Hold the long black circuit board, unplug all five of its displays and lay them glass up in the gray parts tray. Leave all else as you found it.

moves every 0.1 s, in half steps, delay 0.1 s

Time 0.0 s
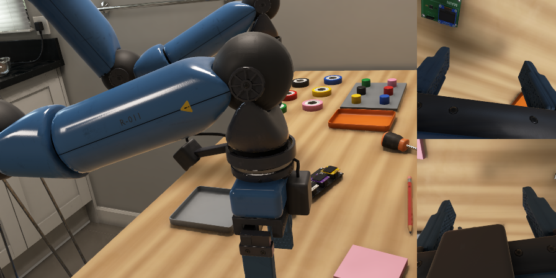C521 R508579357500600500468500405094e432534377 L526579489500600500531500595094e450546492

hold
R501500510500496500500 L500500497500504500500
R505500523501488499486 L503500492500510500497
R507502543503478497500 L505500485499520501500
R512502563503470494485 L506500478499530501497
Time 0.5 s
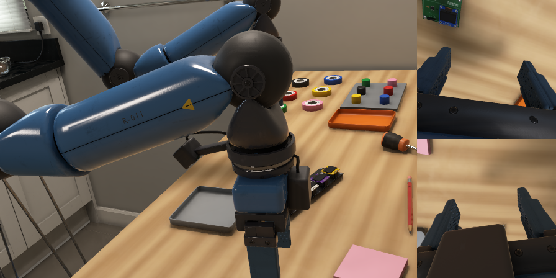C521 R509579361501600501474501403080e432534378 L526579488500600500537500593091e450546492

R515502574504466493500 L506500475499534501500
R515502577504464493485 L506502472499536501496
R514502575503464494500 L506502472497536500500
R515502574503464494486 L508500473496536501496
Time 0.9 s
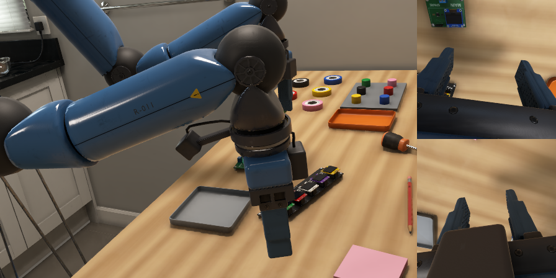C521 R512580377505600504501504400051e431536383 L528580482499600499560502580084e452545490

R514502575504462493500 L508500473497536503500
R514502575503462492497 L509500472497536500496
R515504577503464492500 L506500472497536500500
R515506577503464492500 L506500472497536500496
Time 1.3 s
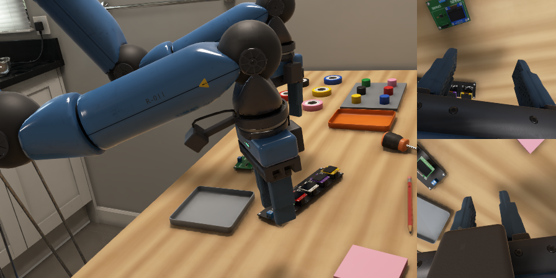C521 R515581394508599508529505405035e431536390 L530580476497600497579504561076e455543488

R515506574502464490500 L506500472497534500500
R514508575500464492500 L508500473497534500496
R514512575500464492500 L506502472497536500500
R515516571502466490500 L508502471496536501496
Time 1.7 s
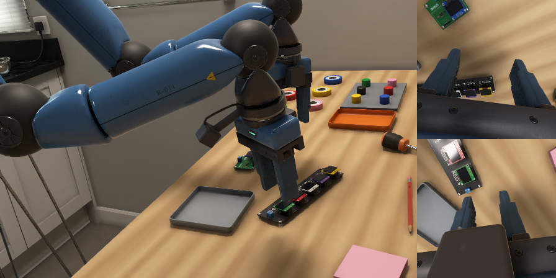C521 R518583411512599511555503416035e432535396 L532580470496600496593505537068e457541485

R511520558500472492500 L509502472496536501500
R507522540500480494500 L508502473496536498500
R504518521502490496500 L506502472496536498500
R501508507 L506502472496536498500
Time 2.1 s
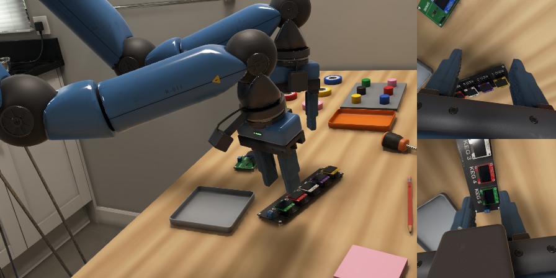C521 R520587422514598514570500428035e433534401 L534581464495600495599506509064e460539483

L506502472496534498500
R499498499500500500500 L506502472497534500497
L509502472496536498497
R500500500 L508504473494536500500
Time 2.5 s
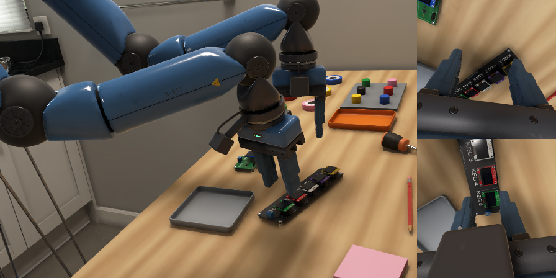C521 R520588422515598515570500429035e433534401 L535582457493600494598506482064e462537480

L508506473494536500500
L509504472496536498500
L506506472496534498500
L506508472494534497500
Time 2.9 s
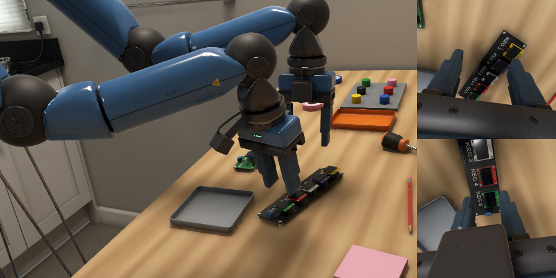C521 R521588422515598515570500429035e433534401 L537583451491599492589504455061e465534478

L506510472494534497500
L506512475496534498500
L508514479496528498500
L503518486497518500500
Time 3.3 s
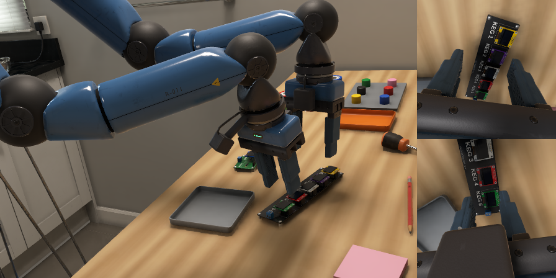C521 R520588422515598515570500429035e433534401 L539586445490599491575501434061e468531475

L502514493499510499500
L500504497499504499500
hold
hold
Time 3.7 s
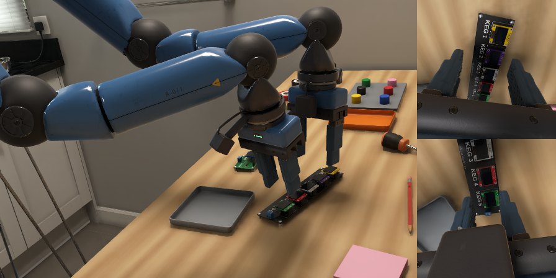C521 R521588422515598515570500429035e433534401 L539588444490599490570500429061e469530474

L500502500
R499510496 L500514494
R499520493 L500528492
R497528491500502500500 L499538493
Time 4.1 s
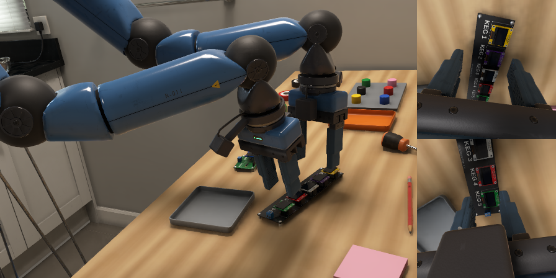C521 R520589422515598515570500429035e433534401 L539590443490599490570500429061e469530474

R497532491 L497542494
R497530494 L499536496
R499520499 L500526500
R500510500 L500514500
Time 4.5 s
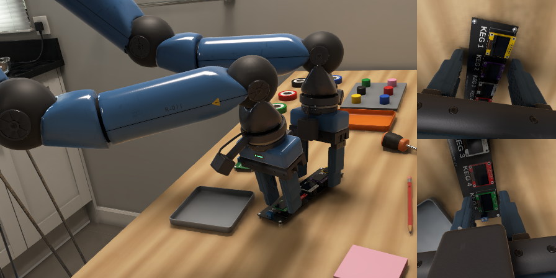C521 R520596420515598514570500428035e432534400 L539599442490599490570500429061e470529473

hold
L500498500
L499498501500500500460
L499498501500500500460
L500500500500500500460
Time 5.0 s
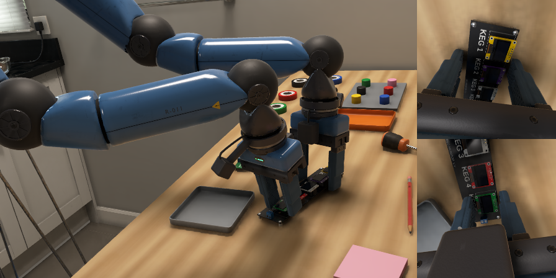C521 R520597420515598514570500428035e432534400 L539600442490599490570500429061e470528473

L500500500
L500498500500500500460
L500498500500500500490
L500500500500500500490
L496508501500500500490
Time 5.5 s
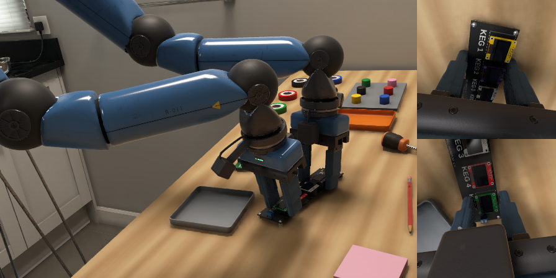C521 R520597420515598514570500428035e432534400 L539600442490599490570500429049e470528473

L493516501
L489524503
L486530502
hold
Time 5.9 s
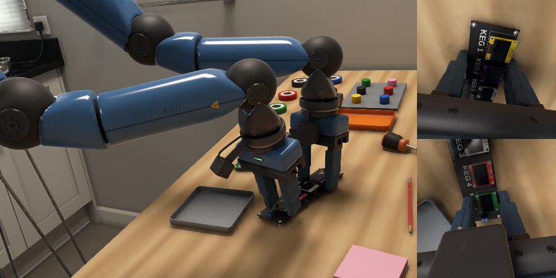C521 R520596420515598514570500428035e432534400 L539600442491599490570499429049e470528473

hold
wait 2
R506502500
hold
R506500500
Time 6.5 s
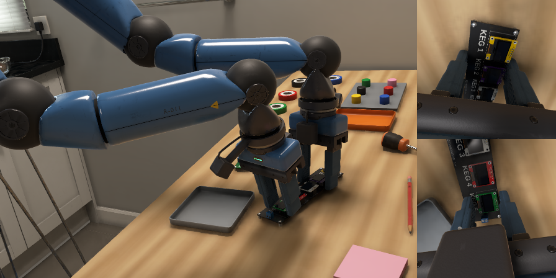C521 R520597420515598514570500428035e433534400 L539600442492599490570498429049e470529473

hold
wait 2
R503502500500500500492
hold
hold
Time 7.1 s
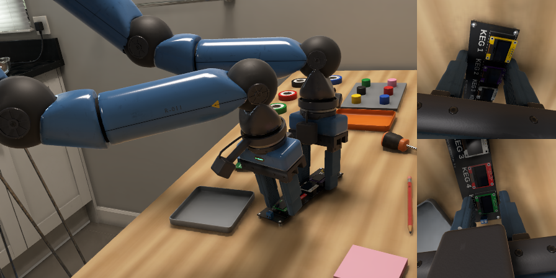C521 R520597420515598514570500428035e433534400 L539600442492599490570498429049e470529473

R503502500500500500492
hold
R503502500500500500492
R504500499
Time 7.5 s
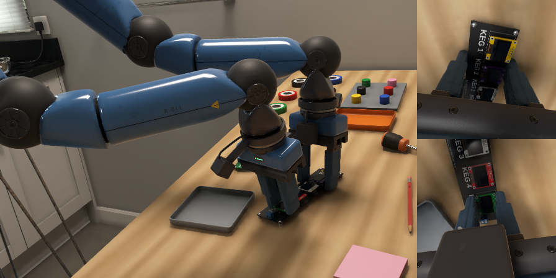C521 R520597420515598514570500428026e433534400 L539600442492599490570498429049e470529473

R504496499500500500492
R504490499
R504486499
R503482500
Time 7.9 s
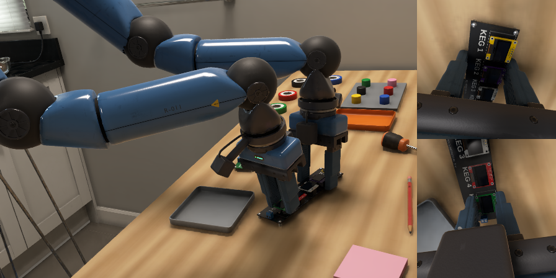C521 R520596420515598515570500428026e433534400 L539600442492599490570498429049e469529473

R503482500
R503488500
R501494499500500503500
hold
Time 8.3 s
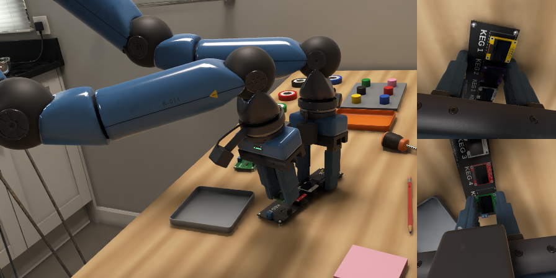C521 R520592420516598514570499428026e432534400 L539600442492599490570498429049e470529473

hold
hold
R493488504500496500500
R479476509500490500500
R451478518500478500500
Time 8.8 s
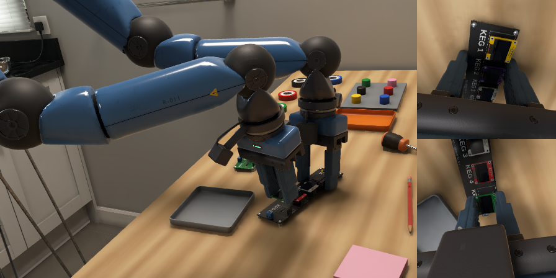C521 R519590420515598515570500429026e432535400 L539600442492599490570498429049e469529473

R429488524499470501500
R417506526500466503500
R420524526501466501500
R441546520501474501500
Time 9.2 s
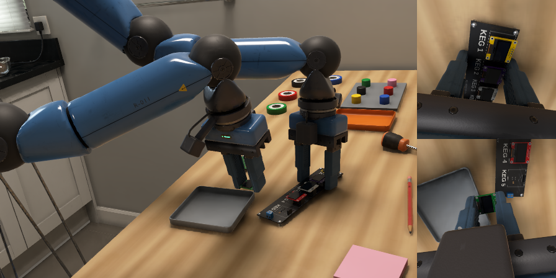C521 R505587425512598517583499445026e421543400 L539600442492599490570498429049e470529473

R469556510500486503500
R490544504
R500526500500498500510
R503512500500500500509
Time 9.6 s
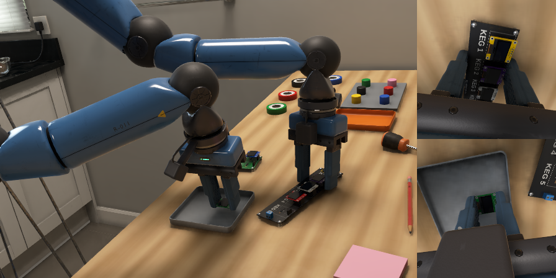C521 R496597428509598518590500456026e413547400 L539600442492599490570498429049e469529473

R503504500500500500500
hold
hold
R504502499
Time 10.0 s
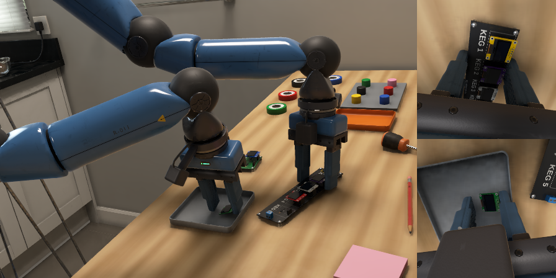C521 R496598428509598518590500456035e413547400 L539600442492599490570498429049e469529473

hold
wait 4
R503482500
R508462500501502499500
R535448500504510496500
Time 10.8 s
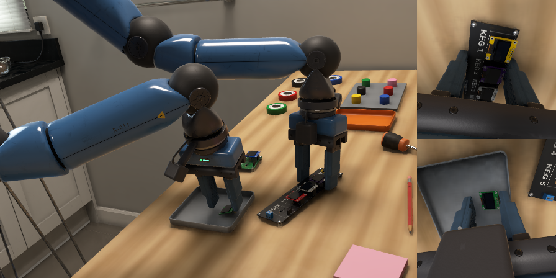C521 R496595428510598519590500456035e413547400 L539600442492599490570498429049e469529473

R564448497507520493500
R584464495512526492500
R595486495514528489500
R598506496516530491500
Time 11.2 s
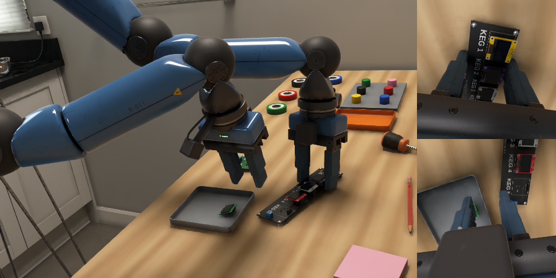C521 R510586427519596523582498442035e420543400 L539600442492599490570498429049e469529473

R591520497516528491500
R565528496512520492500
R535530497506510494500
R516522499
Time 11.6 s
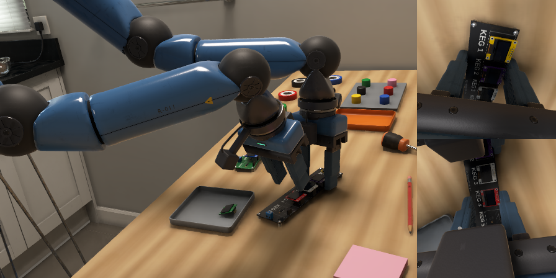C521 R526590427528592528570500429035e430536399 L539600442492599490570498429049e469529473

hold
hold
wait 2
R504504502
hold
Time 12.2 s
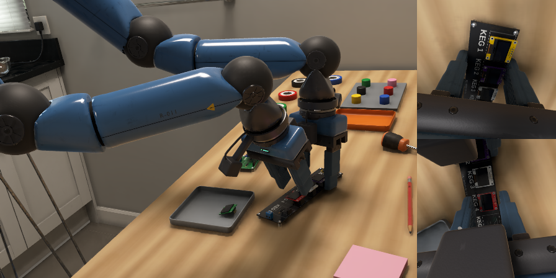C521 R527591427529591528570500429035e431536399 L539600442492599490570498429049e469529473

hold
hold
R503514500
R501524499
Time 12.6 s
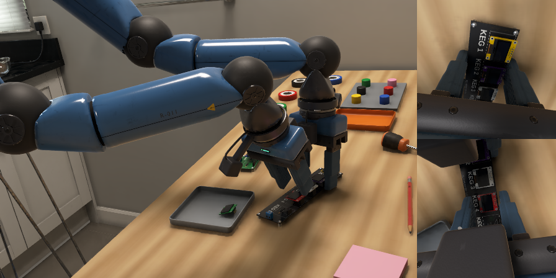C521 R527592427530591528570499429035e431536399 L539600442492599490570498429049e469529473

R501526499
R503522500
R503514500
hold
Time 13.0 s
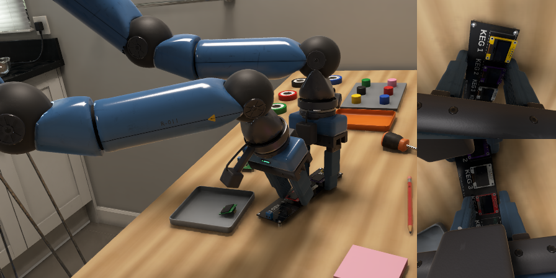C521 R527596427529591528570500429035e431536399 L539600442492599490570498429049e469529473

hold
R503502500501502501492
hold
R504502499500500500500
R504502499499500501492
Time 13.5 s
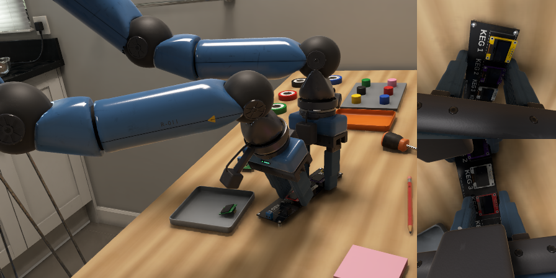C521 R527596427529591529569500428028e431536399 L539600442492599490570498429049e469529473

R503502500499500501500
hold
R503502500500500500492
R503498500
R506494500
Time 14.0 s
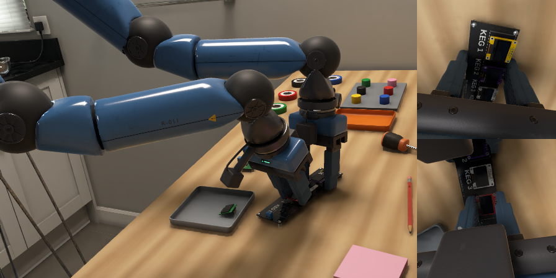C521 R527596427529591528570500428026e431535399 L539600442492599490570498429049e469529473

R506490500
R504484499
R503480500
R501486499
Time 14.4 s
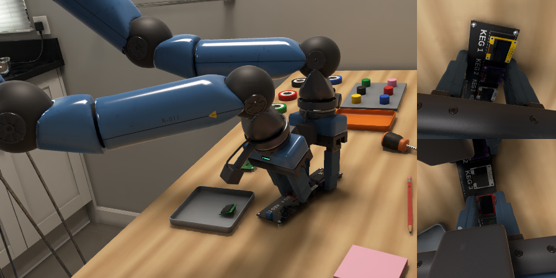C521 R527594427529591528570500428026e431535399 L539600442492599490570498429049e469529473

R503492500
hold
hold
hold
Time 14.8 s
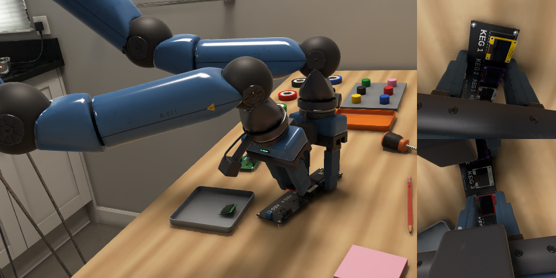C521 R527592427529591528570500428026e431536399 L539600442492599490570498429049e469529473

R494488497500496500500
R482474495500492500500
R452470490501486501500
R424476487500478503500
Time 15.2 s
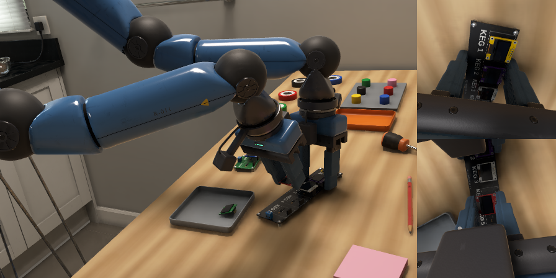C521 R523587426529591529573499431026e429537399 L539600442492599490570498429049e469529473

R410490483499474501500
R406504482500472503500
R407524483501472501500
R417540485501474501500
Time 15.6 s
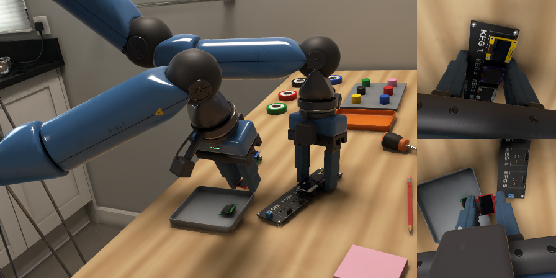C521 R503585423522591534585499447026e414547395 L539600442492599490570498429049e469529473

R447554490501484501500
R477558497501492501500
R494544497
R501524499499500501510
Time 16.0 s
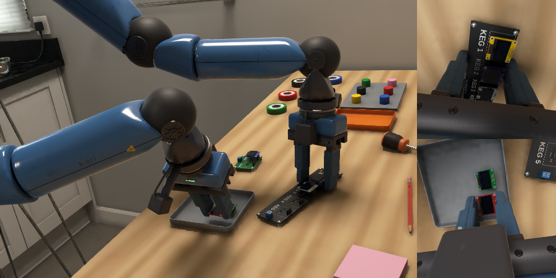C521 R492596421518591537590500456026e403552393 L539600442492599490570498429049e469529473

R504512499499500501509
R504504499500500500500
hold
R503502500
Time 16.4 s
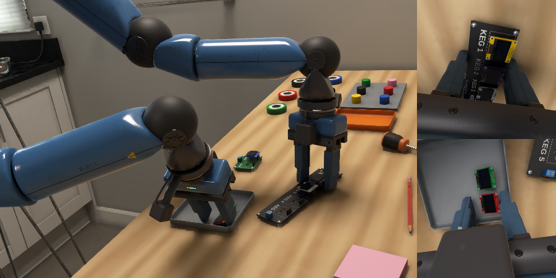C521 R492598421518591537590500456036e403552393 L539600442492599490570498429049e469529473

hold
hold
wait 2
R503482500
R508460500
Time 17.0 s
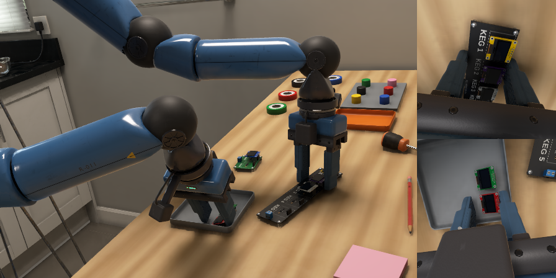C521 R492598421518591537590500456035e403552393 L539600442492599490570498429049e469529473

R532446508501506499500
R560442517504514496500
R581456525506520494500
R597476529509522495500
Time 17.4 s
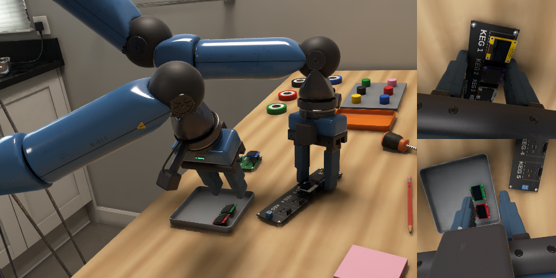C521 R501586423523590537586499450035e408550394 L539600442492599490570498429049e469529473

R604492531510524493500
R605504530510524493500
R600518530510522493500
R590528525510520493500
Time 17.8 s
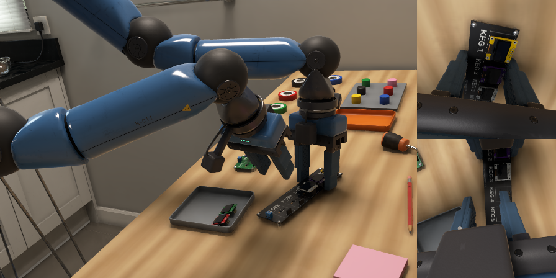C521 R522584430533586538576499435035e423542397 L539600442492599490570498429049e469529473

R563536517507516493500
R535534508504508496500
R514524503501504499500
hold
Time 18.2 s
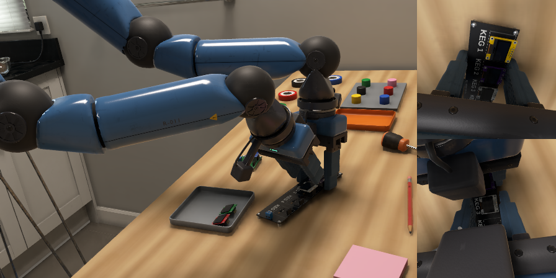C521 R534591434540583539570500429035e432535399 L539600442492599490570498429049e469529473

hold
hold
R503514500
R501524499
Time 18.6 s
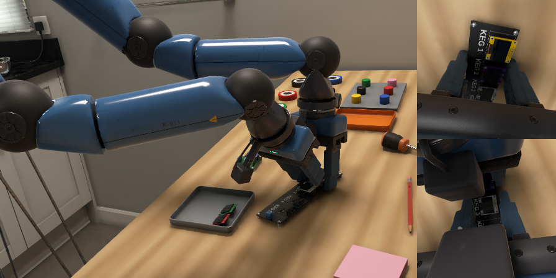C521 R534591434540583539570500428035e432535400 L539600442492599490570498429049e469529473

R504526499
R504522499
R504512499
R503506500
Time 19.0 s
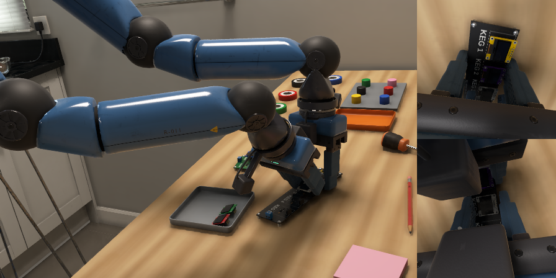C521 R533596434540583539570500428035e432535400 L539600442492599490570498429049e469529473

hold
R503502500500500500492
hold
hold
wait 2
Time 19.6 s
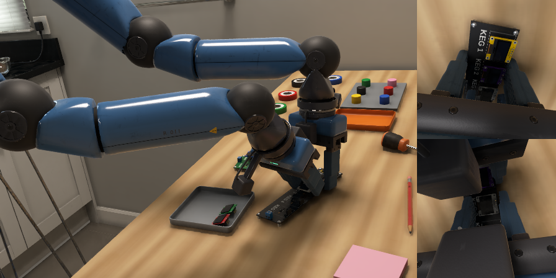C521 R533596434541583539570500428028e432535400 L539600442492599490570498429049e469529473

R504504499500500500492
hold
R504504499500500500492
hold
R506500500
R506496500
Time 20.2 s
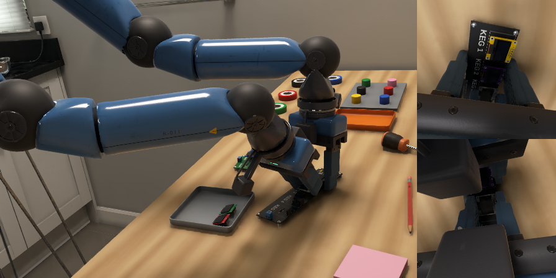C521 R533596433541583539570500428026e432535400 L539600442492599490570498429049e469529473

R506490500
R506484500500500500500
R506480500
R503484500
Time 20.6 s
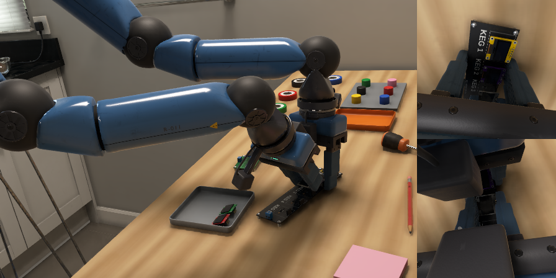C521 R534593434541583539570500428026e432535400 L539600442492599490570498429049e469529473

R500494500
R503500500
hold
hold
R494488500501498501500
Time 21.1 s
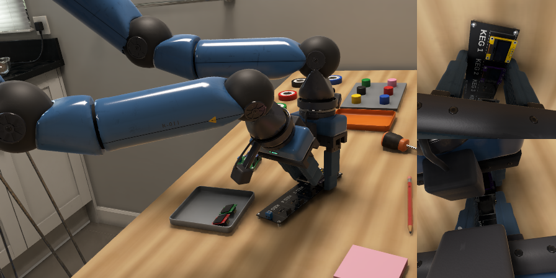C521 R533591434541583539570500428026e431535400 L539600442492599490570498429049e469529473

R482474501500494503500
R455472504499484501500
R426478507499476501500
R411490508500472500500
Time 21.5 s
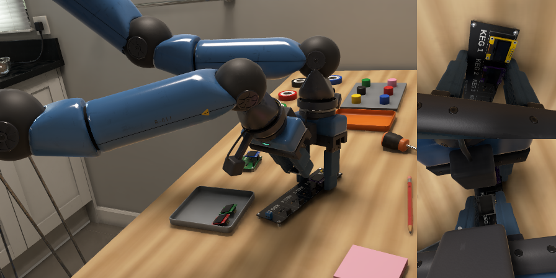C521 R528586434538583541574500432026e427539399 L539600442492599490570498429049e469529473

R408504507501472501500
R411524508501472501500
R421540506501474501500
R450552506501482501500 L494522503
